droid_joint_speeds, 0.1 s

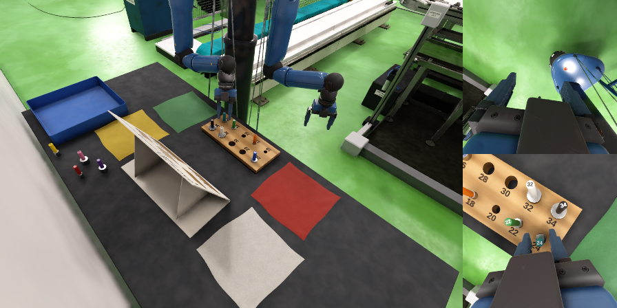R joints -56 -13 125 -20 -93 45, 327 13 58, 45 5 -89, 12 -99 0, 38. L joints 53 -10 121 0 -111 -53, 250 440 32, 0 0 -100, 0 -100 0, 94. Torso joints 725. Base. Camera 1181 192 786, -65 -11 -75, -20 98 3

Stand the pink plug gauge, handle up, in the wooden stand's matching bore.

[0.00, 0.06, 0.18, -0.01, -0.22, -0.08, 0.59, 0.00, 0.00, 0.00, 0.00, 0.00, 0.00, 0.00, 0.000, 0.000, 0.000, 0.00]
